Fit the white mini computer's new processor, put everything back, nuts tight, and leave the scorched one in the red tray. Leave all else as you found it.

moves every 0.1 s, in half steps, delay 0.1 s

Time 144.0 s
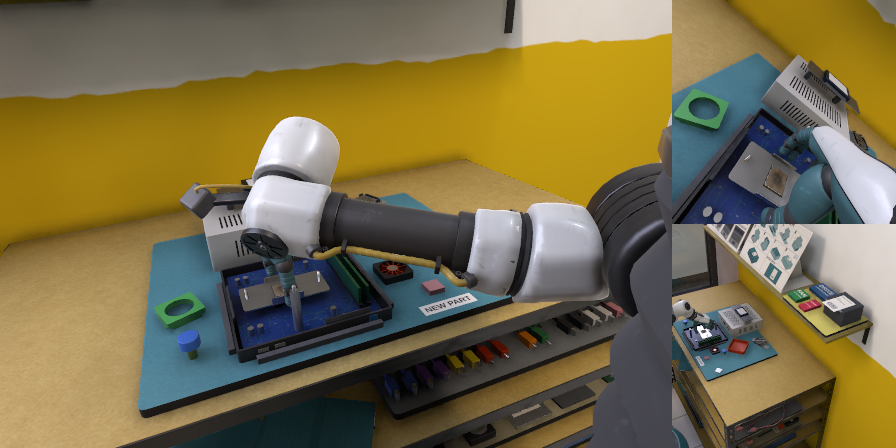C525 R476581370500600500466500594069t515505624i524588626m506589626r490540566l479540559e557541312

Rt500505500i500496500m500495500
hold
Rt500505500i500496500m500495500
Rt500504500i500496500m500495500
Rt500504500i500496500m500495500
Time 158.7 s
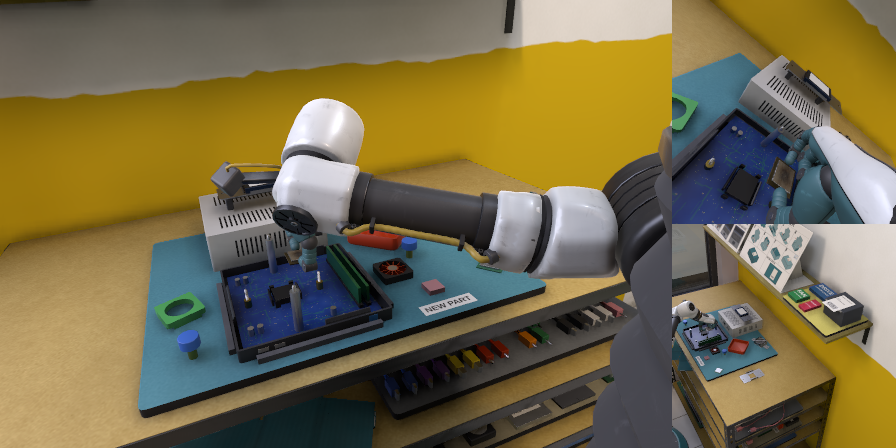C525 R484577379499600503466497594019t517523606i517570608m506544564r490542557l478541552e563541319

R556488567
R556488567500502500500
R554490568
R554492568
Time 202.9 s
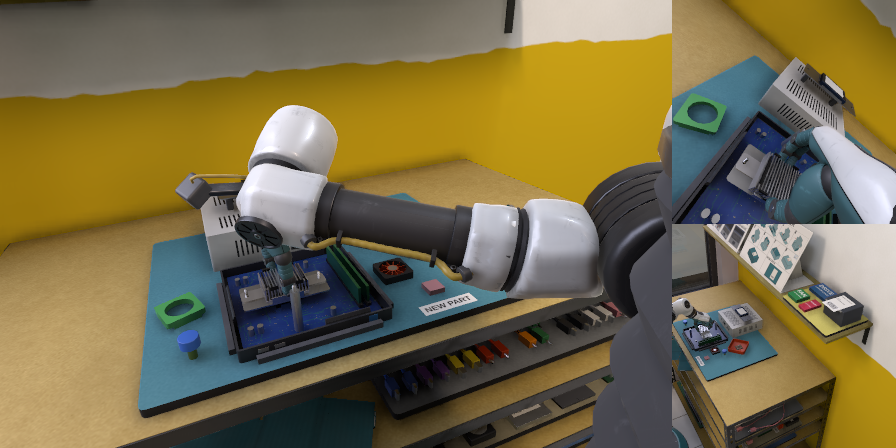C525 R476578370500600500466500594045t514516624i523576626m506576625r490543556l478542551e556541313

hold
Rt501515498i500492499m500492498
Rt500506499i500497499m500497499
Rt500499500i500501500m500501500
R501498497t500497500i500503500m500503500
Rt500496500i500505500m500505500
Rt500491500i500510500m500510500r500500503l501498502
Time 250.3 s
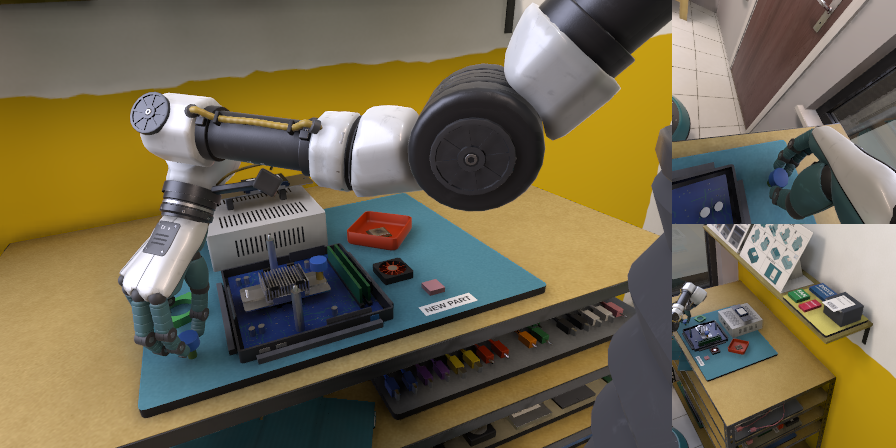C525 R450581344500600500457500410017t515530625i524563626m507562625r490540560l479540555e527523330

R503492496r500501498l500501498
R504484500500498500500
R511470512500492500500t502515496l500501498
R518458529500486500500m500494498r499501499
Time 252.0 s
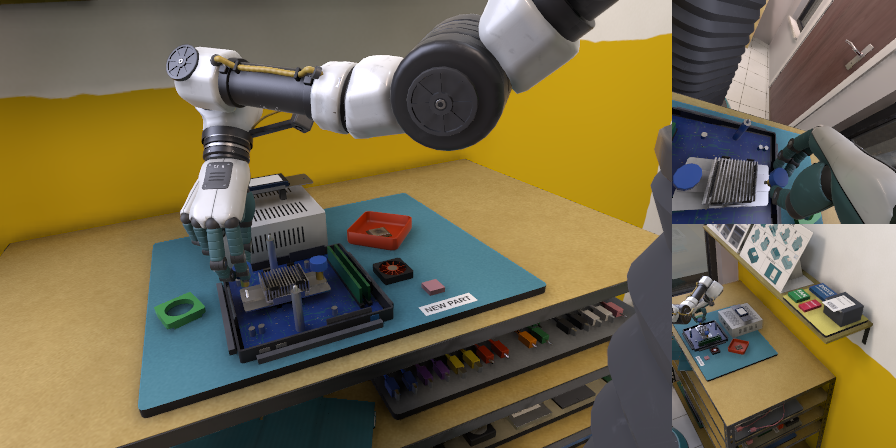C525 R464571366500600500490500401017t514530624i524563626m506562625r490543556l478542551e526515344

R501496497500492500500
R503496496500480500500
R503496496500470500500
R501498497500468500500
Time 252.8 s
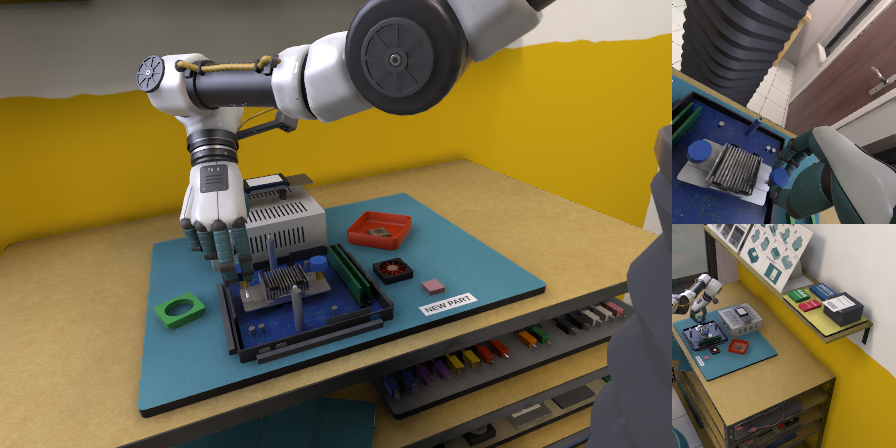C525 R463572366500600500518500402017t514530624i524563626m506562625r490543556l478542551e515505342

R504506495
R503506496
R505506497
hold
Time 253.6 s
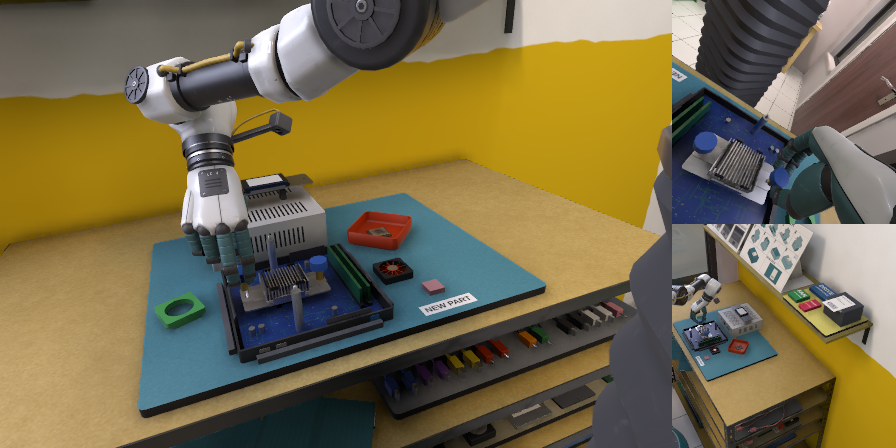C525 R463573366500600500525500403017t514530624i524562625m506562625r490543556l478542551e510497342

R505492497
R505490497
R503490496
hold
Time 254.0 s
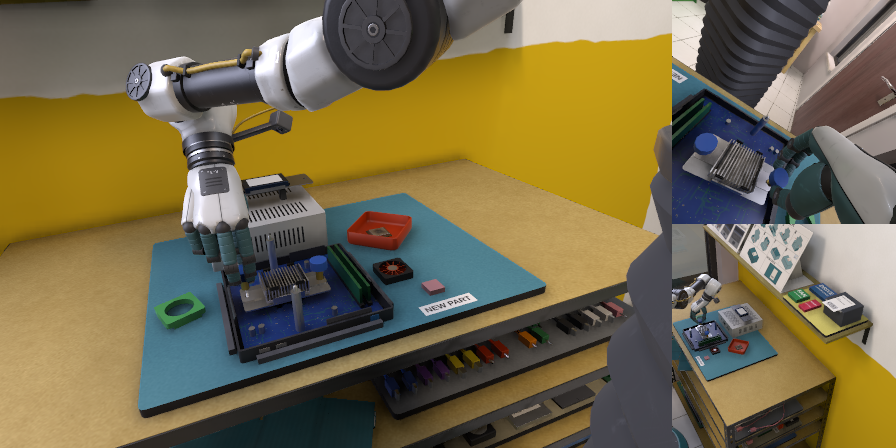C525 R463572366500600500525500403017t514530624i524562625m506562625r490543556l478542551e512501342

hold
hold
hold
R504494495
hold
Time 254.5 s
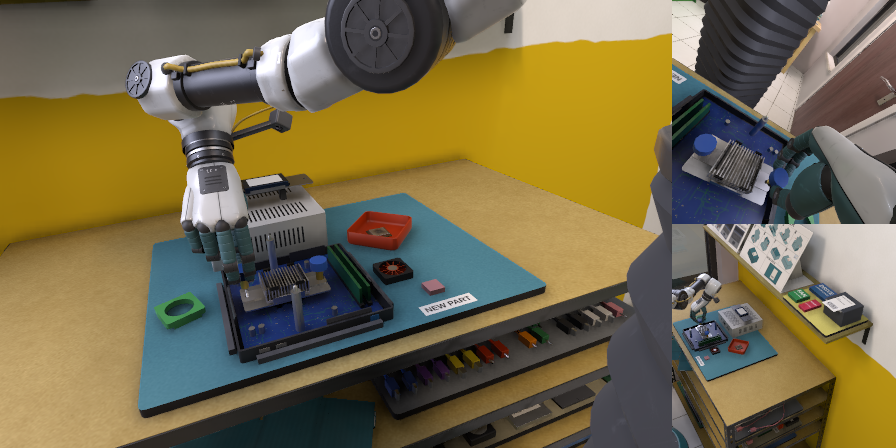C525 R463572366500600500524500403017t514530624i524562625m506562625r490543556l478542551e513502342

hold
hold
R505496497
R507498496
R507502496
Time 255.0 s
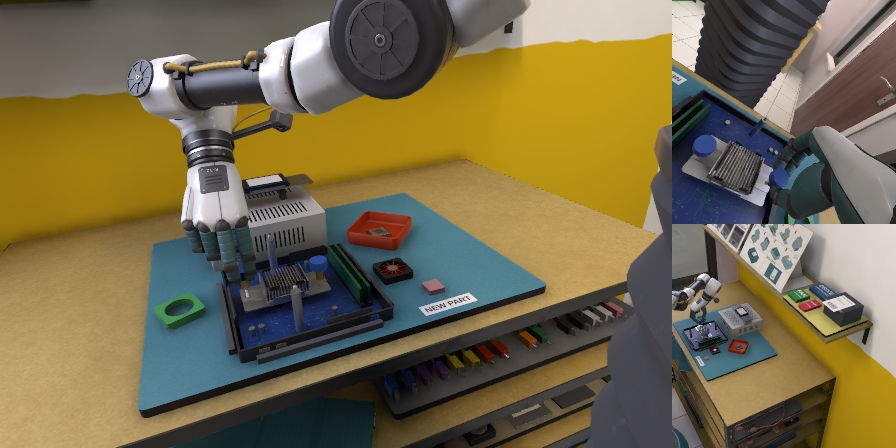C525 R464571365500600500524500403017t514530624i524562625m506562625r490543556l478542551e514503342

R505504497
R501502497
R503504496
hold
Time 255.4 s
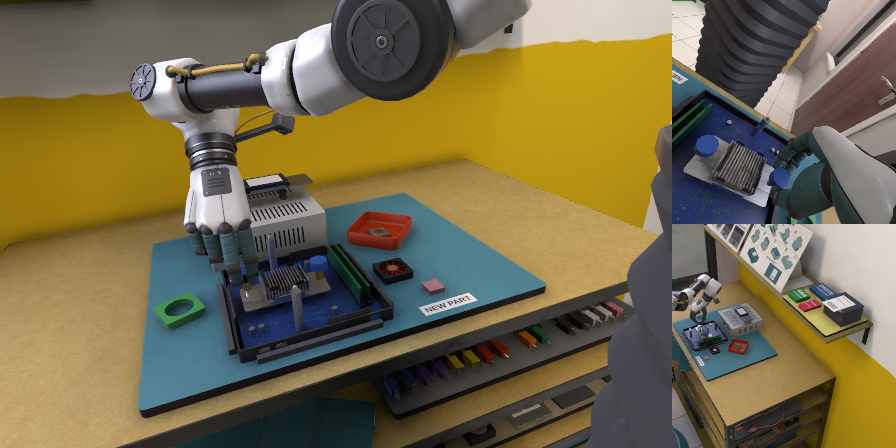C525 R464572365500600500524500403017t514530624i524562625m506562625r490543556l478542551e513503342

hold
hold
R503498496
R503494496
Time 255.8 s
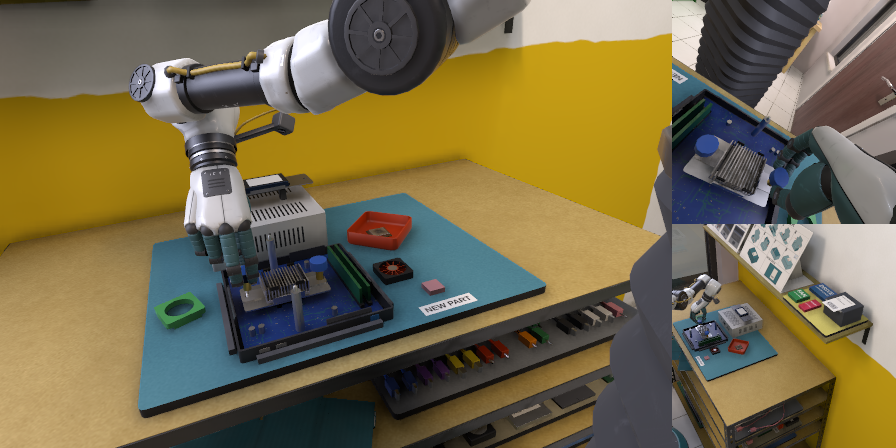C525 R464573365500600500525500403017t514530624i525562625m506562625r490543556l478542551e513502342

R503490496
R503486496
hold
Rt503516496i498490498
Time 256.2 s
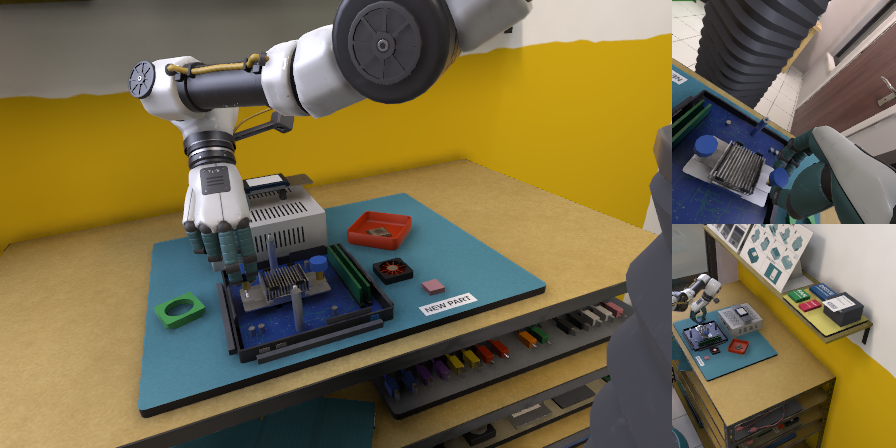C525 R464572365500600500524500403017t514530624i525563625m506562625r490543556l478542551e514504342

hold
hold
hold
R501496497
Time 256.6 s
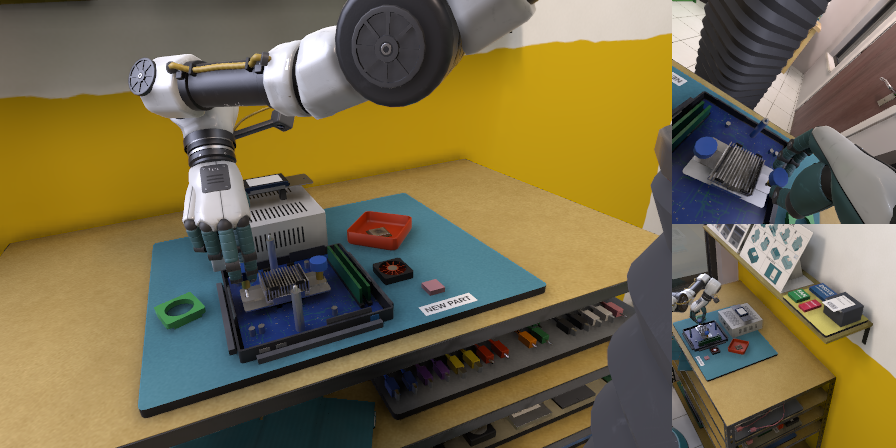C525 R464571365500600500524500403017t515530625i525563626m506562625r490543556l478542551e514504342

R498498497
R498502497
R501504497
R503504496
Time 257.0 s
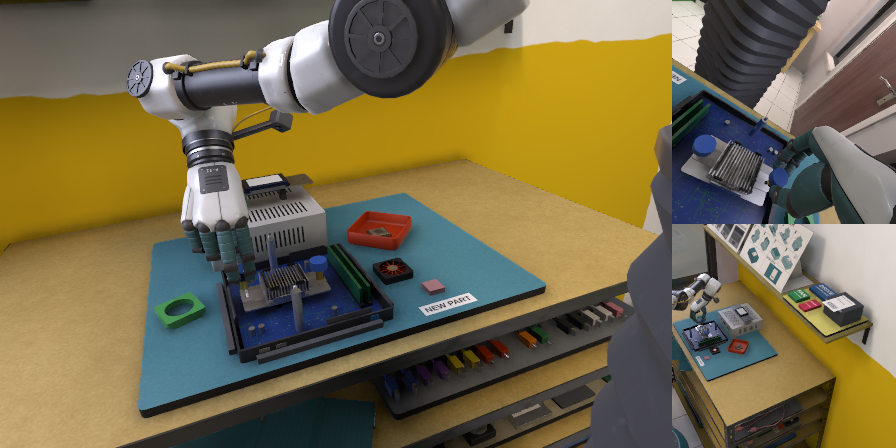C525 R464572365500600500524500403017t515530625i525563626m506562625r490543556l478542551e513502342

R503504496
Ri498489496
hold
R505504497
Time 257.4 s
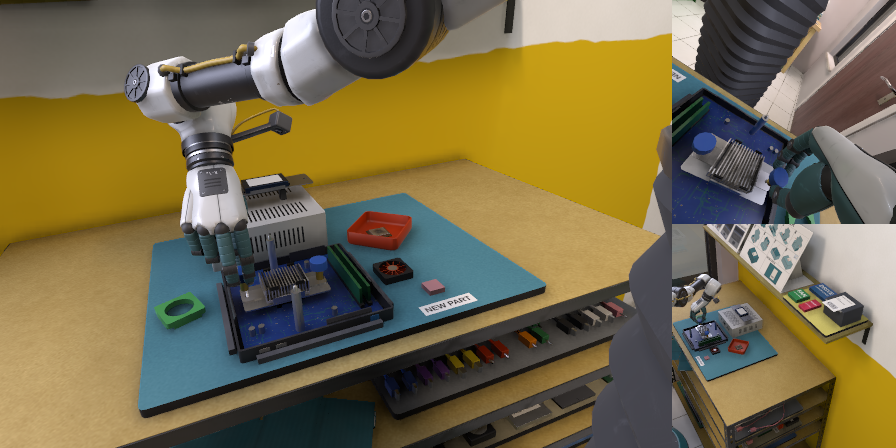C525 R463572365500600500524500403017t515530625i525562626m506562625r490543556l478542551e511498342

hold
hold
R505498497
R505494497
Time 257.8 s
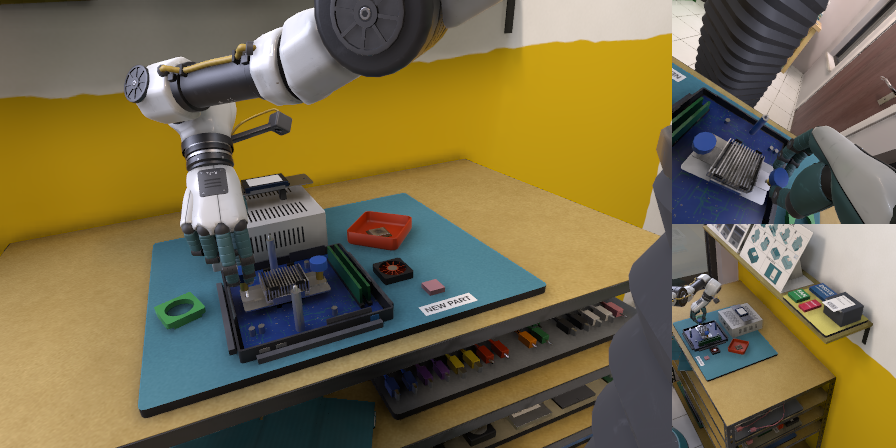C525 R463573365500600500525500403017t515530625i525562626m506562625r490543556l478542551e511498342

R505490497
R504488495
R504488495
hold
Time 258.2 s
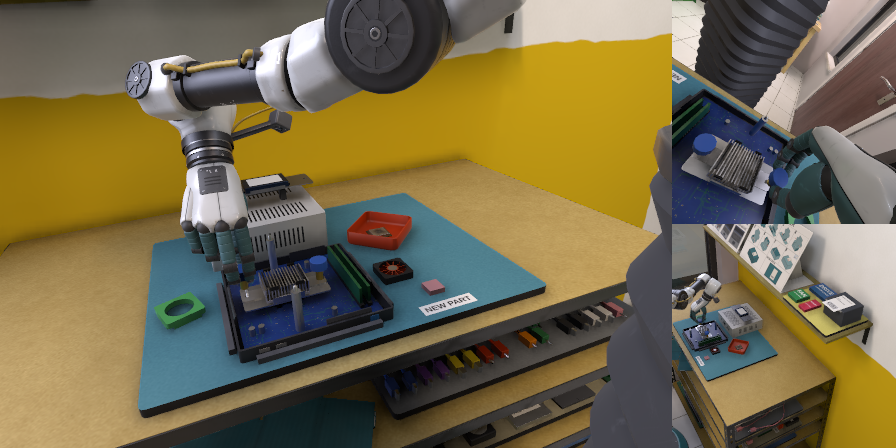C525 R463572365500600500524500403017t515530625i525562626m506562625r490543556l478542551e513502342

hold
Rt502516495m501495499
hold
R503496498
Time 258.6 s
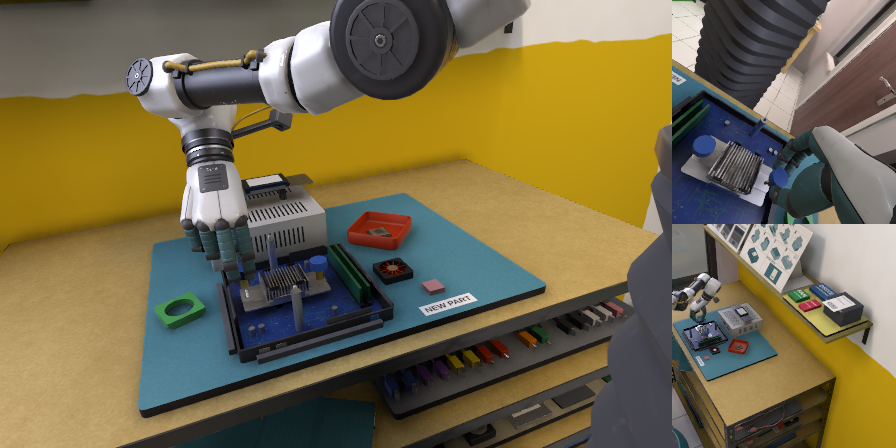C525 R464571365500600500524500403017t515530625i525562626m506562625r490543556l478542551e513503342

R504498500
R504500500
R503504498
R503504496
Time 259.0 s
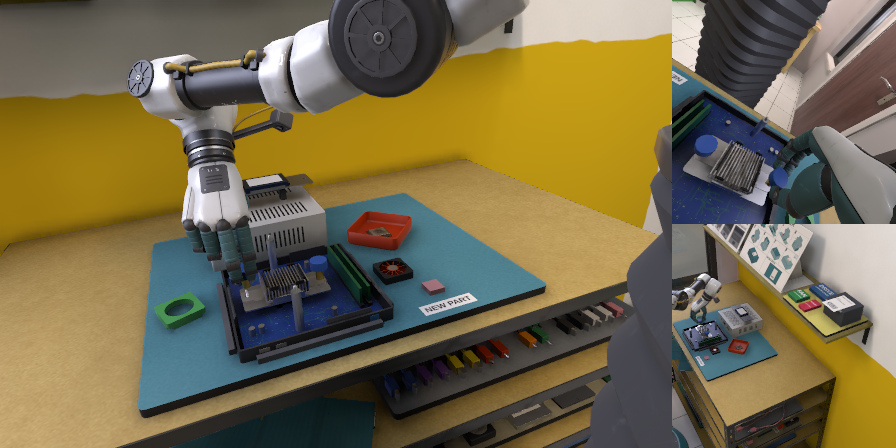C525 R464572366500600500524500403017t515530625i525562626m507562626r490543556l478542551e513502342

R502506495
R504506495
hold
hold
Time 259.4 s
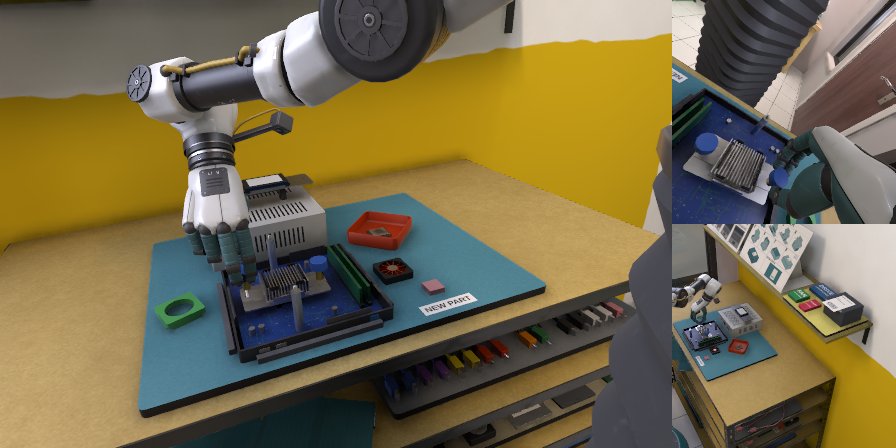C525 R464572366500600500524500403017t515530625i525562626m507562626r490543556l478542551e511499342

R504500495
R504496495
R504492495
R503490496
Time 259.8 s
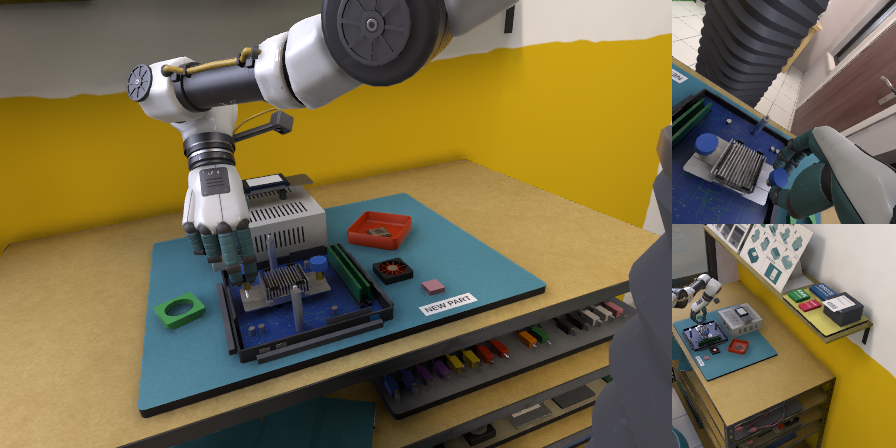C525 R464572366500600500525500403017t515530625i525562626m507562626r490543556l478542551e512501342

R503490496
hold
hold
hold
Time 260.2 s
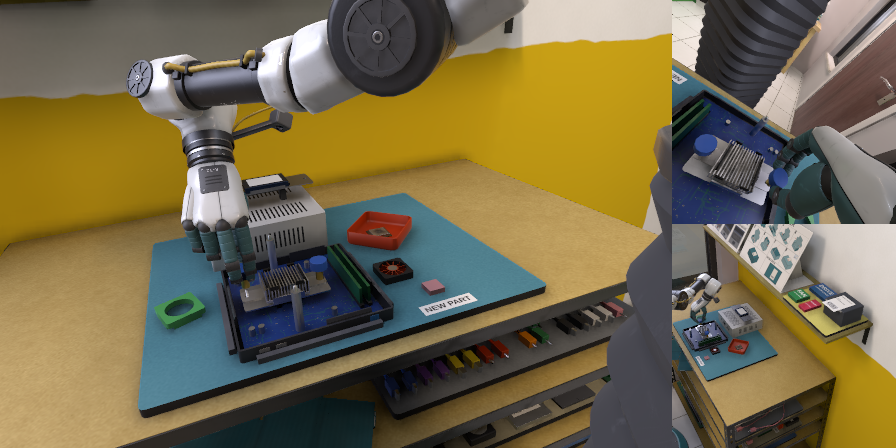C525 R464572366500600500524500403017t515530625i525562626m507562626r490543556l478542551e513502342

R505496497
R507498496
R507500496
R507504496
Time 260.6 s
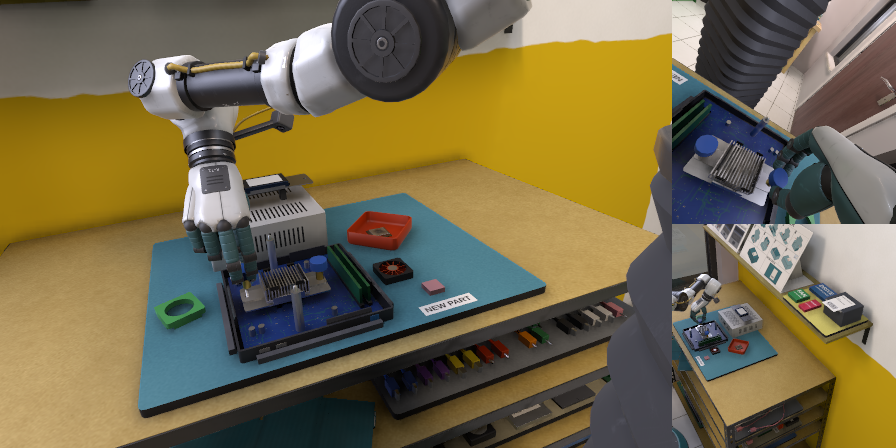C525 R464572366500600500524500403017t515530625i525562626m507562626r490543556l478542551e514503342

R504504495
R503504496
hold
Rt503516495i497490497m499495497
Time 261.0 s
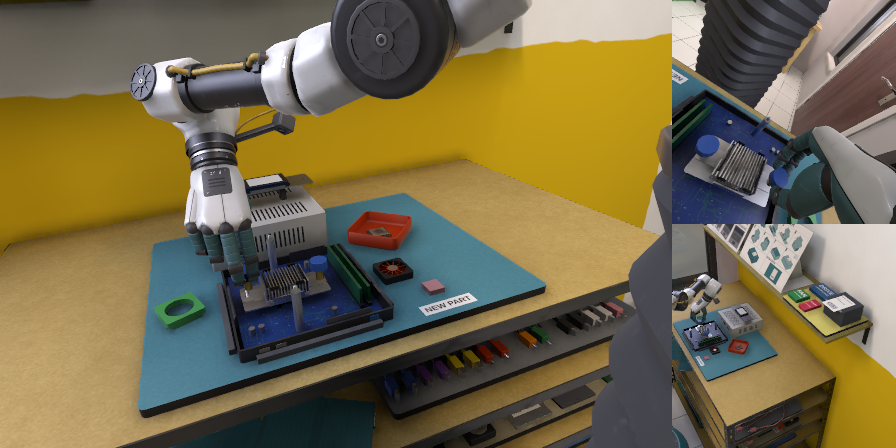C525 R464572366500600500524500403017t515530625i525562626m507562626r490543556l478542551e514503342

hold
hold
hold
R502498495
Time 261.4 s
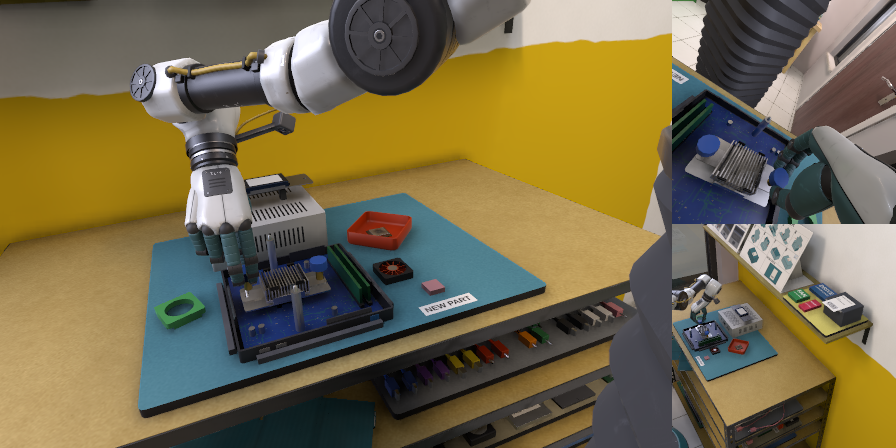C525 R464573366500600500525500403017t515530624i524562626m506562625r490543556l478542551e513502342

R502494495
R503490496
R503486496
hold
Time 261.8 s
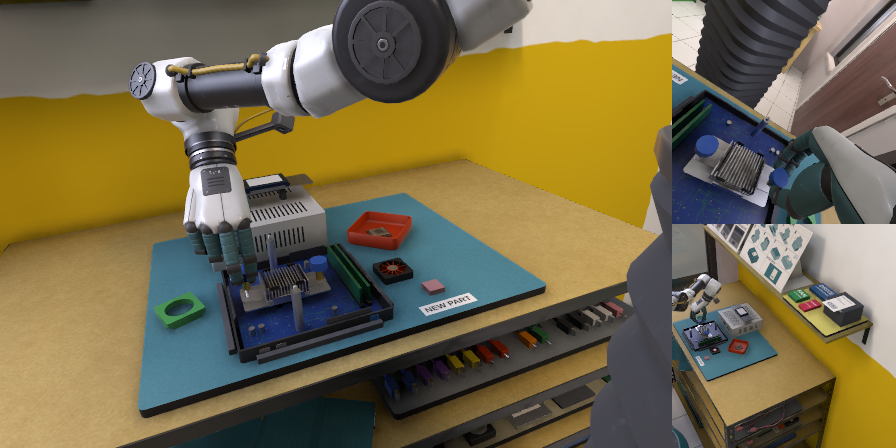C525 R464572366500600500525500403017t515530624i524563626m506562625r490543556l478542551e514504342

hold
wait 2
R502496495
R501498493
R501502493
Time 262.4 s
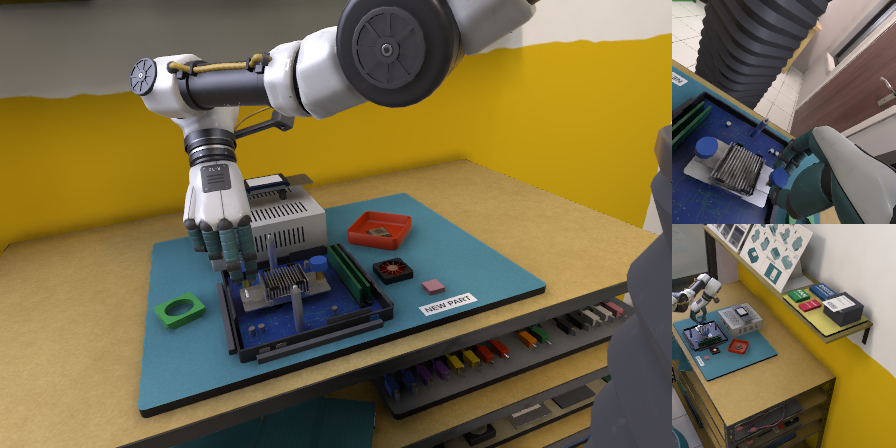C525 R464571365500600500524500403017t515530624i524563626m506562625r490543556l478542551e515505342

R502504495
R503506496
R503506496t501516495m500496499
hold
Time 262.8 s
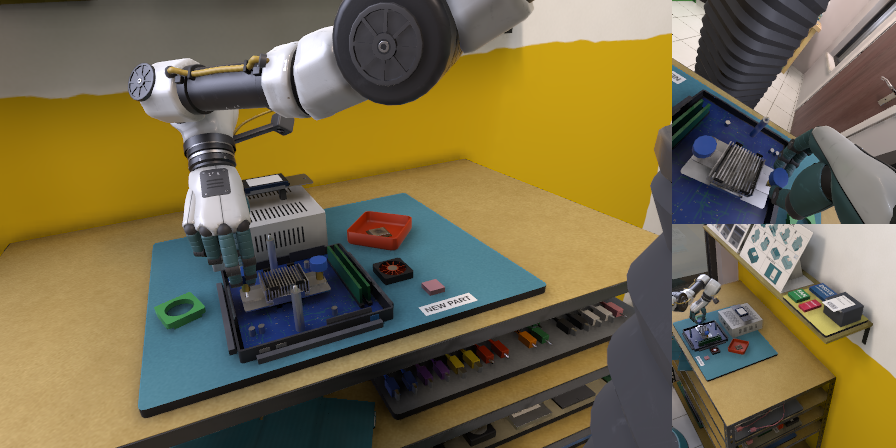C525 R464573365500600500524500403017t515530624i524563626m506562625r490543556l478542551e514504342

hold
hold
R503502498
R503506498
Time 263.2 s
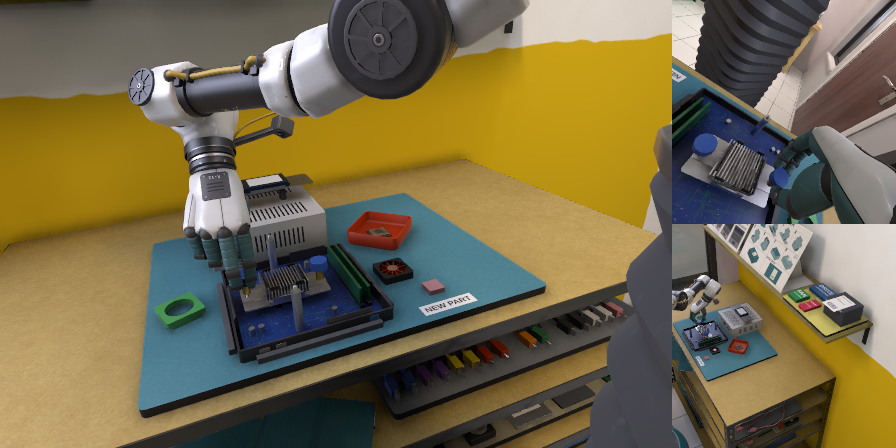C525 R464574365500600500524500403017t514530624i524563626m506562625r490543556l478542551e513503342

R503504498501504502500
R503498496501510502500
R503498496501528502500
R503498496500544500500
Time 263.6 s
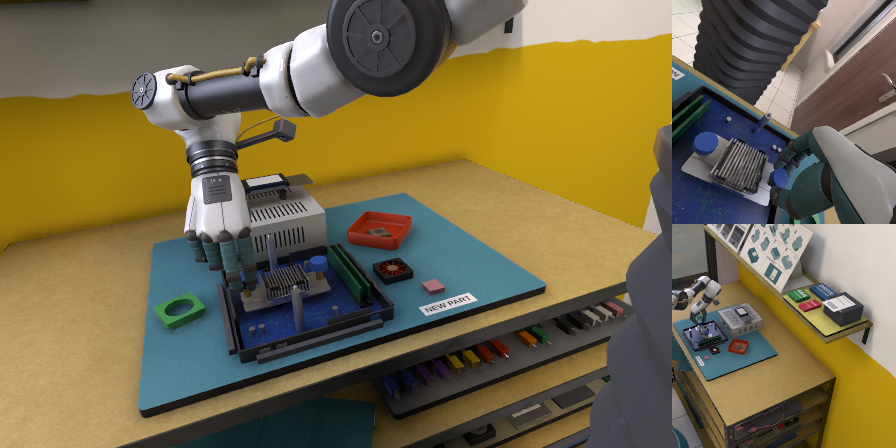C525 R464575365500600500522500402017t514530624i523562626m506562625r490543556l478542551e514503342

R503498496500554500500
R503498496500558500500
R503498496500574500500
R503498496500592500500
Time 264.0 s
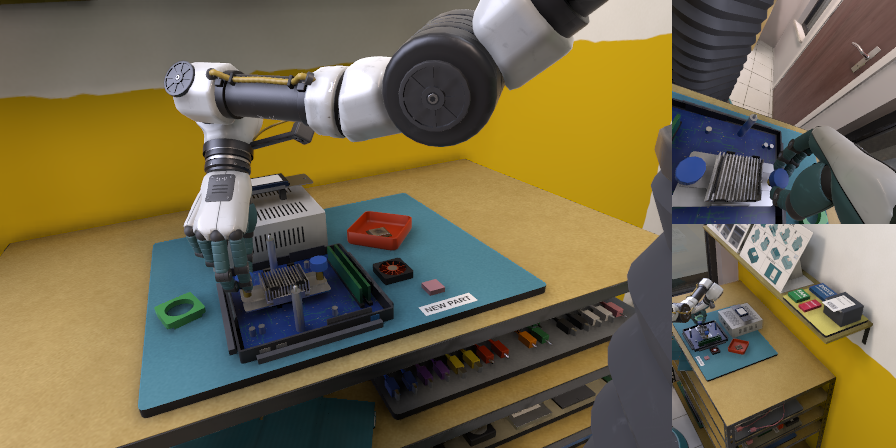C525 R464575365500600500489500401017t514529624i523562626m506562625r490543556l478542551e526515344

R503498496501606502500
R503498496501612502500
R503498496501616502500
R501498497500618500500
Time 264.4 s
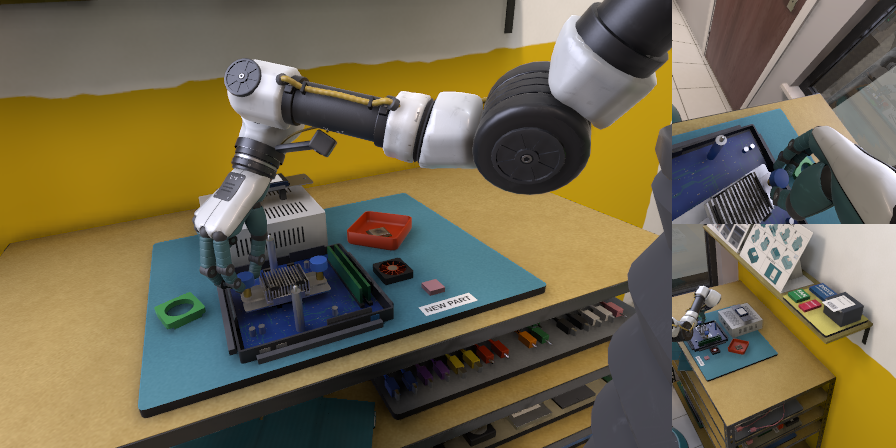C525 R464575365500600500429501429017t513530624i523562626m506562625r490543556l478542551e547528344

R501498497501618502500
R501498497501616502500
R501498497501616502500
R501498497500616500500
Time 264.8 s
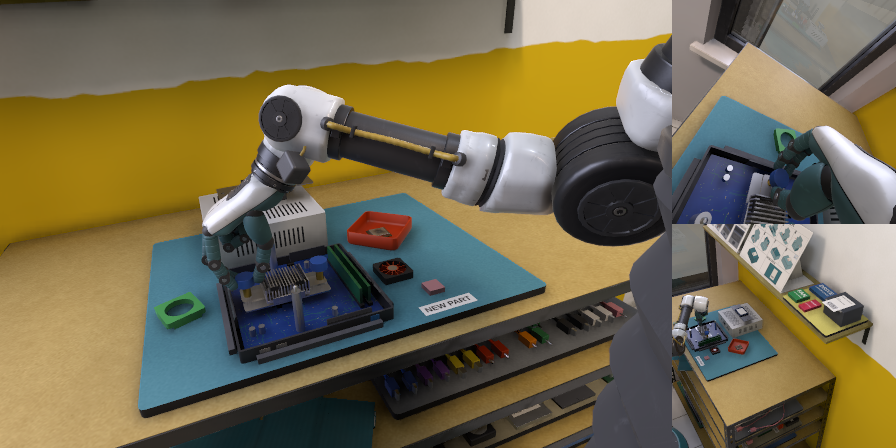C525 R464575365500600500400500501017t513530624i523562626m506562625r490543556l478542551e559537332

R501498497502618499500
R501498497502618499500
R501498497502618499500t505517495i499491497
R502498499502618499500
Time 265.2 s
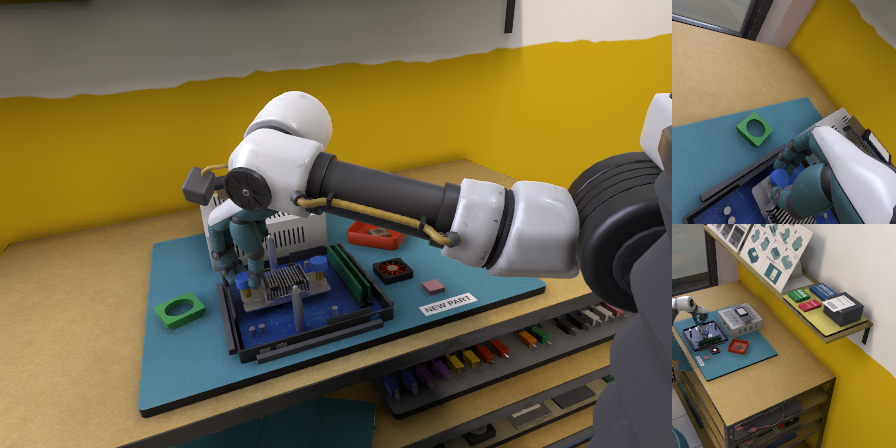C525 R464575365500600499430500572017t513530624i523562626m506562625r490543556l478542551e553540314

R501498497502618499500
R501498497502616499500
R501498497499618498500
R501498497499616498500
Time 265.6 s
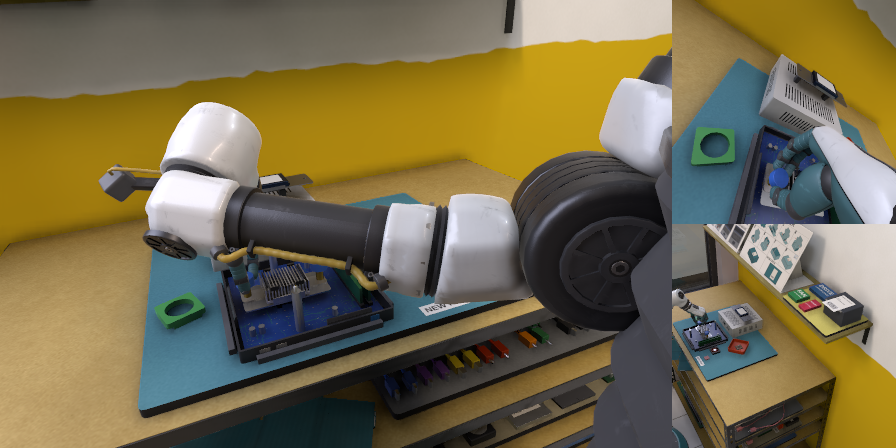C525 R464575365499600500502500600017t514530624i524562625m506562625r490543556l478542551e538535308

R501498497499616498500
R502498499500616500500
R502496499500604500500
R502496499499586498500
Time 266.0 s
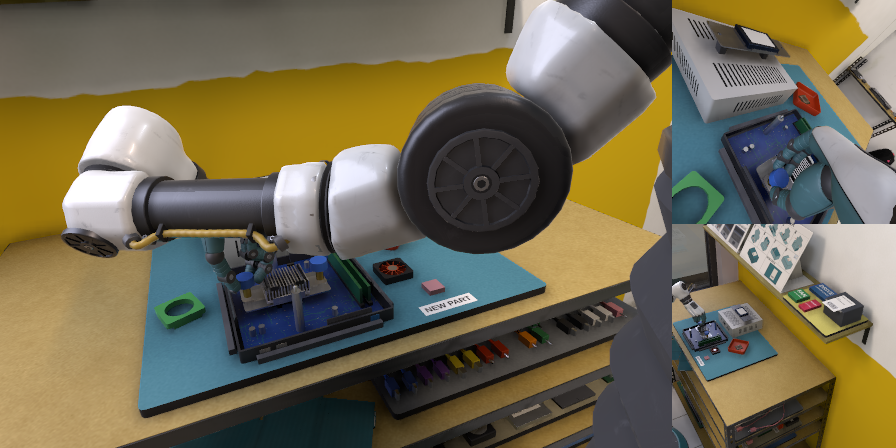C525 R464575365499600500572501569017t514530624i524562625m506562625r490543556l478542551e519522314

R502498499499572498500
R503496498500560500500
R503496498500536500500
hold
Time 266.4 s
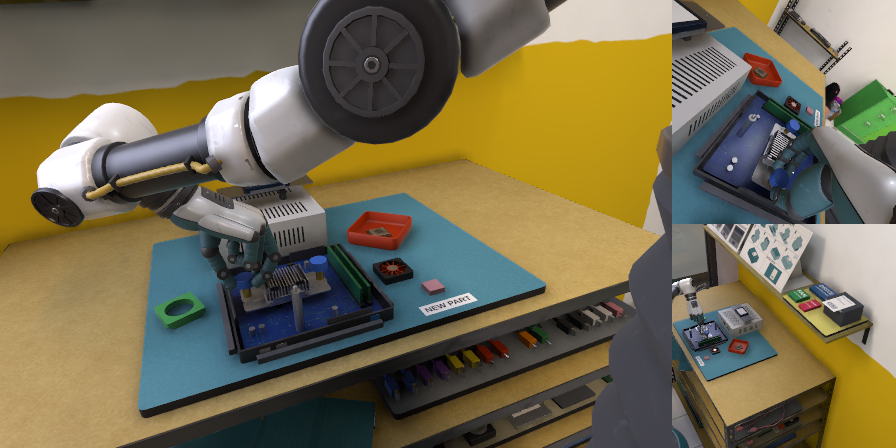C525 R464575365500600501597500524017t514530624i524562625m506562625r490543556l478542551e507506322

hold
hold
R503494498500496500500t503510497i499495498m500497499
R503494498500492500500t500502500i500499500m500499500
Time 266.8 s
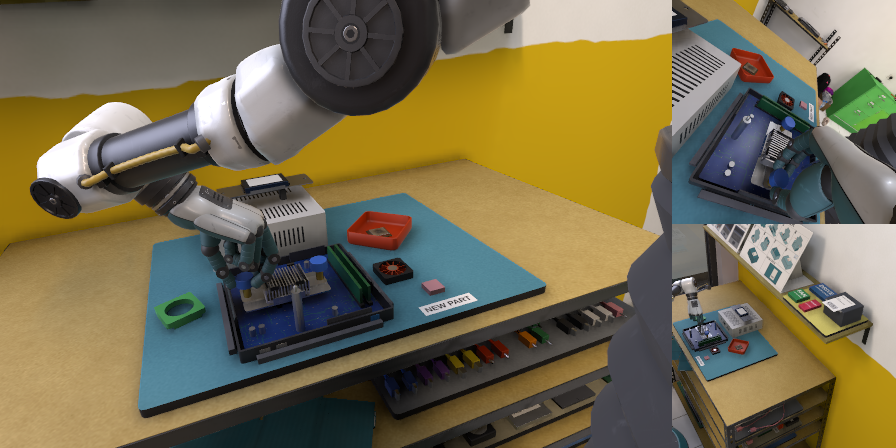C525 R464575365500600500598500518017t514530624i524562625m506562625r490543556l478542551e505503323

R502494499500480500500t500499500i500502500m500502500
R502494499500464500500t500497500i500504500m500504500
R501494497501436502500t500495500i500507500m500506500r500499501l500499501
R503496496501414502500t501496499m500505500r500499502
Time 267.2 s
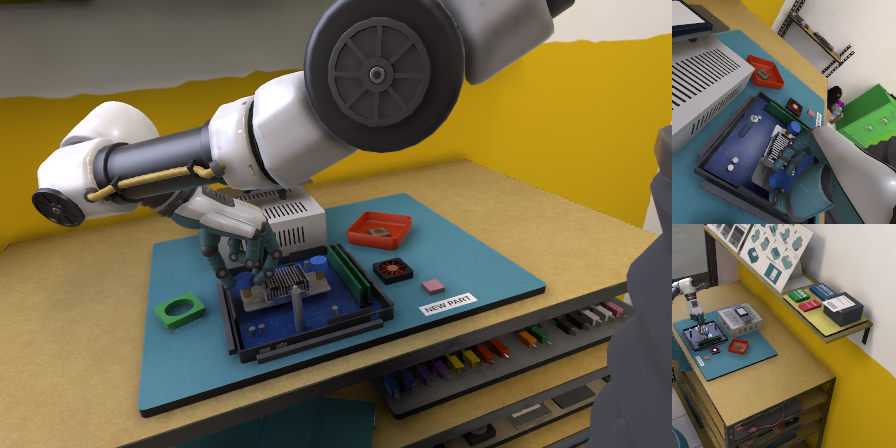C525 R464575366500600500593500536023t514526625i524565625m506565625r490543556l478542551e509509321

R502498495500398500500t501499500i499503500r500498506l501498505
R503498496500392500500r500499504l501499504
R501498497500388500500m500502501r500499507l501498504
R502498499502386499500m501503501r500499505l500500504
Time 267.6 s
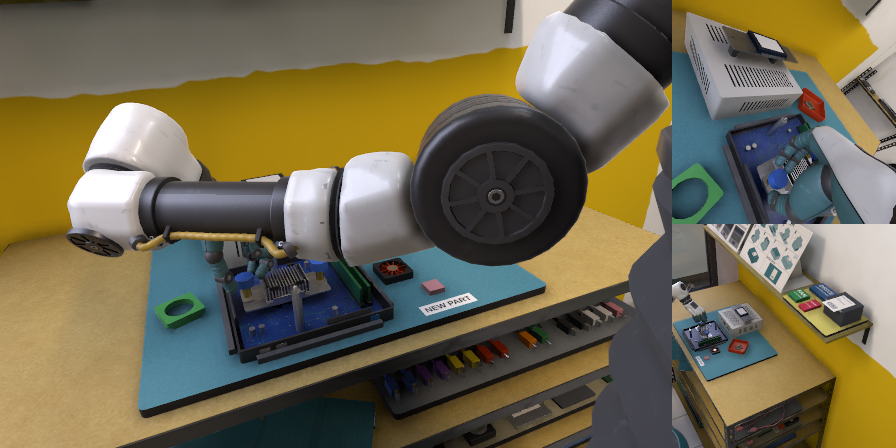C525 R464574365500600499550501587029t515524625i524569625m506567625r490541561l479540555e523525312

R500498500503386501500r500499503
R501498497501388502500r500500502l500500502
R501496497501386502500m500499500
R498496497501388502500
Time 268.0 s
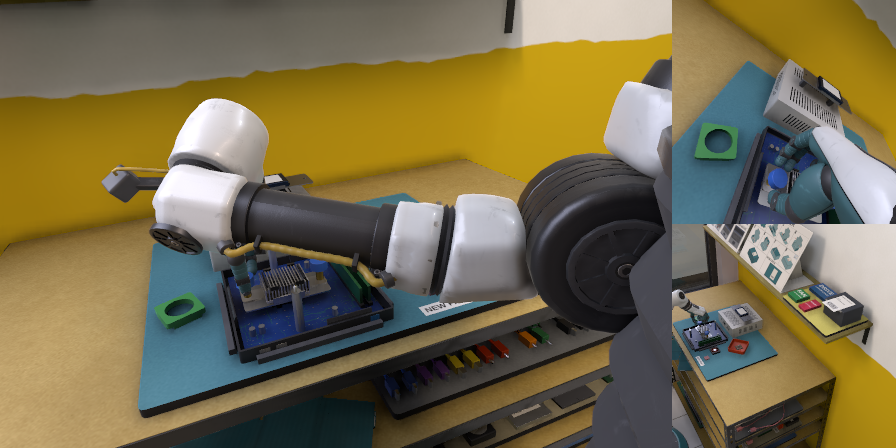C525 R464575365500600500475501597030t515524625i523569625m507570626r490540566l478539559e541536308

R499496498501388502500
R499498498500390500500
R499498498500388500500
R498498497498388501500
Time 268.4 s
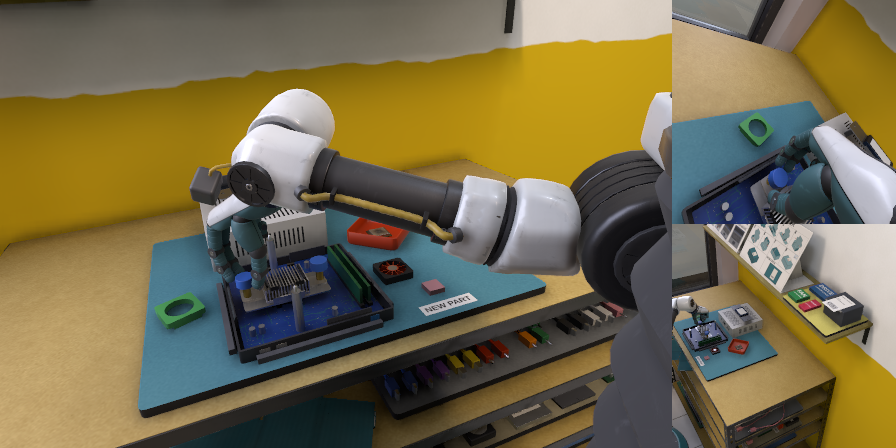C525 R464575365501600501415500552029t515524625i523569625m507569626r490540566l478539559e555540317

R498496497498388501500
R500496496498388501500
R501496497497388499500
R501496497497388499500
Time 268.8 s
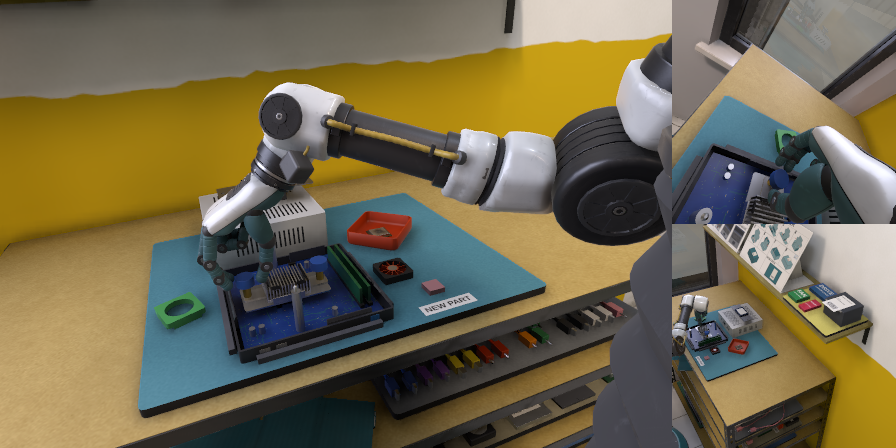C525 R464575365500600501402500479028t515525625i523569625m507569626r490540566l478539559e558536335

R500496500497386499500t500499500
R500496500497388499500
R499496498499394498500t500498500
R500496496499398498500t500499500
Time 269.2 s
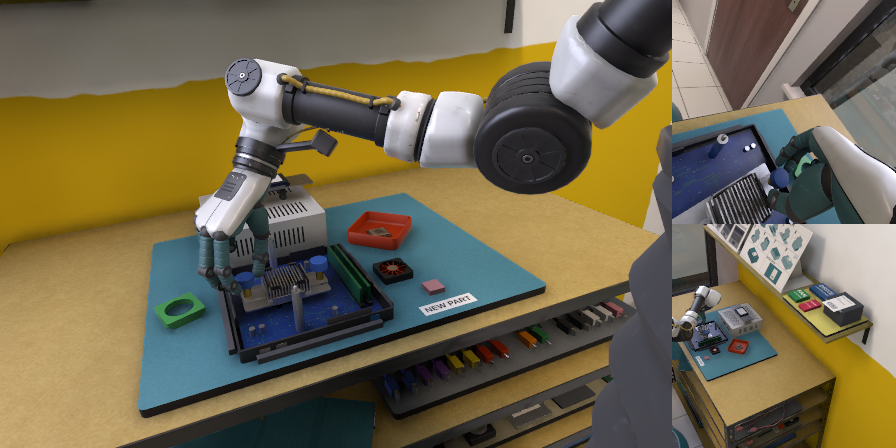C525 R464575365500600501445501417029t515525624i523569625m507569626r490540566l478539559e544526345

R502494495499410498500
R503492496500428500500
R503494496500442500500
R503496498500450500500
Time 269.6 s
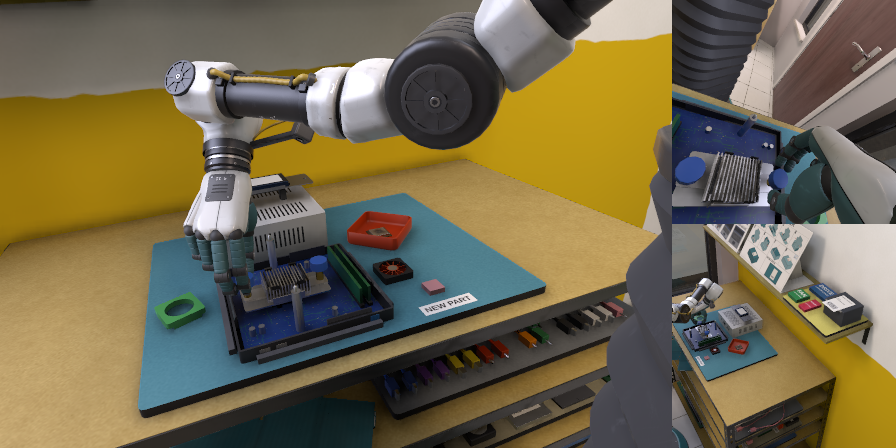C525 R464575365500600501499501400029t515524624i523569625m507569626r490540566l478539559e524514343

R503494496499454498500
R503494496502470499500
hold
hold
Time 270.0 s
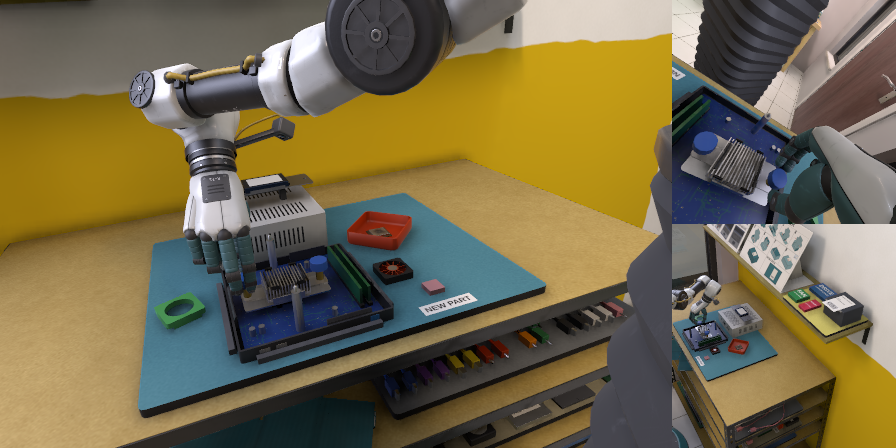C525 R464574365500600500524500403029t515524624i523569625m507569626r490540566l478539559e513502342

hold
hold
Rt500501500i500499500m500498500
Rt500505500i500495500m500494500
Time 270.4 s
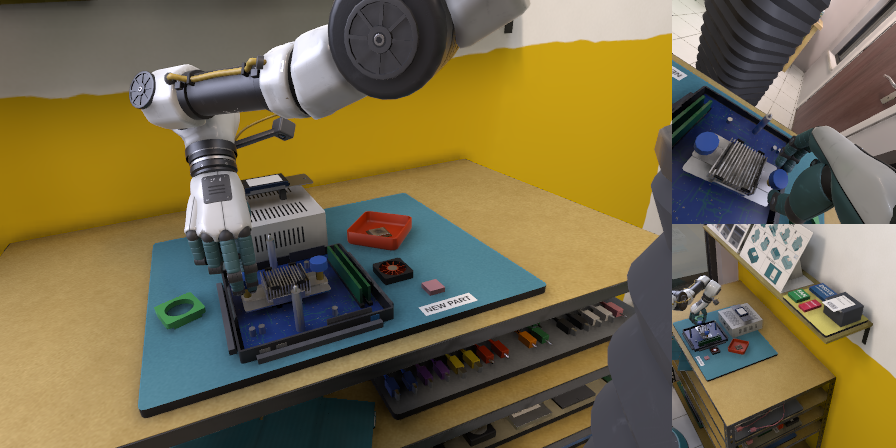C525 R464575365500600501524501403029t515524624i523569625m507569626r490540566l478539559e513503341

R503496496
Rt500505500i500495500m500494500
Rt499500500i500495500m500494500
Rt500499500i500495500m500499500
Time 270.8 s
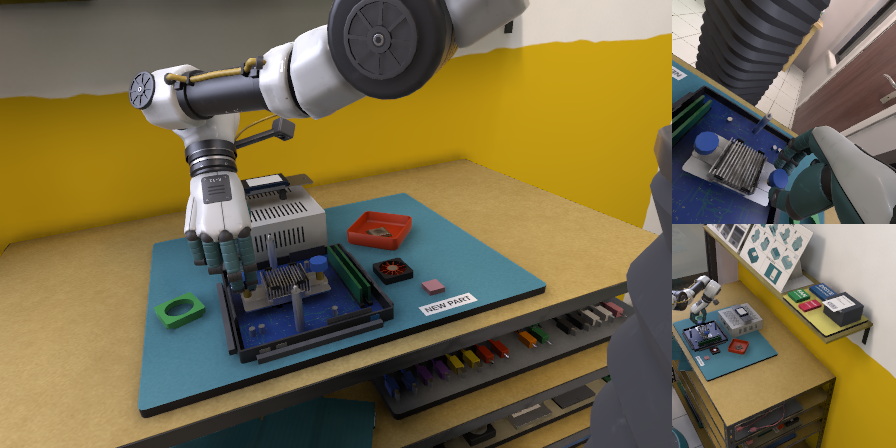C525 R464575365500600501524501403020t515528625i524564626m507563626r490540566l478539559e513503341

Rt500505498i500498499m499497498
R503496498500500500500t501512497i499497498m499496497r500500497l501501498
Rt501515496i499496498m499494497
R503496498500512500500t501512497i499496499m500495498r500500497l501501497
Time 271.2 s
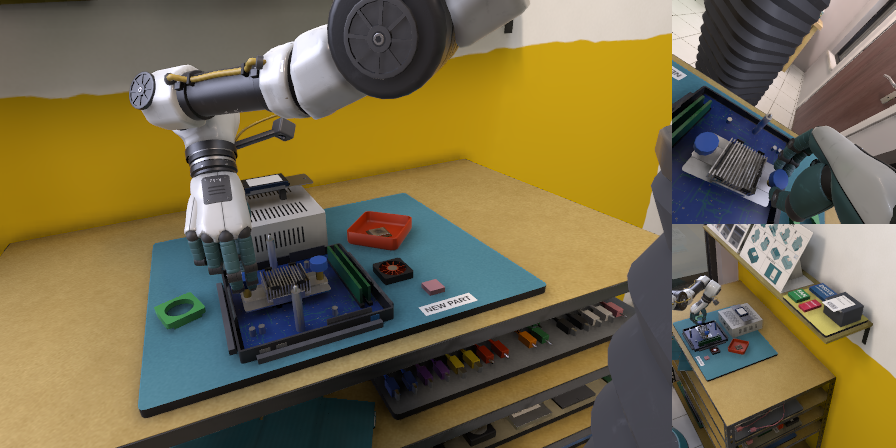C525 R464575365500600500524500403018t515529624i523562625m506562625r490540565l479539558e513503341

R503496496500532500500t501510498r500500497
R503496496500546500500r500500497l500500498
R503496496500552500500t501511497r500500497l500500498
R503496496501560502500t501513497i499495499m500494498r500500497l500500498
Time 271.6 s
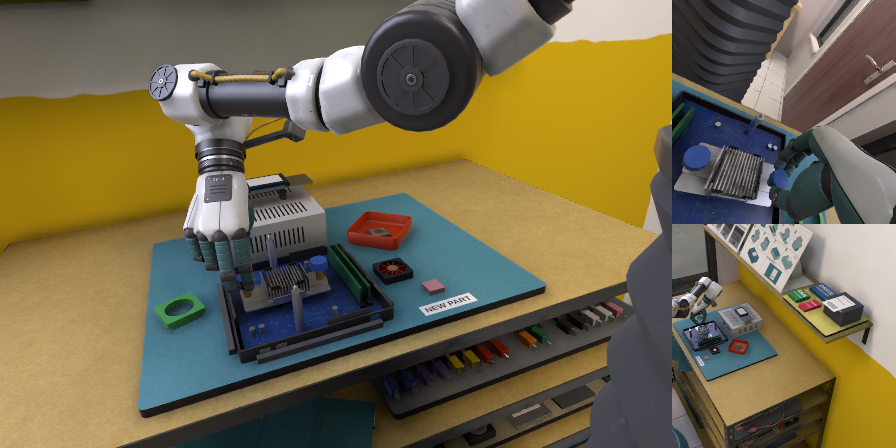C525 R464575365501600500502500400018t515529624i523562625m506562625r490540561l479540555e520510343

R503496496501578502500t502514496i499494498m500493497l500501498
R503496496499594503500r500501497l500501498
R503496496498606501500t502514496l500501498
R503496496498612501500l500501498
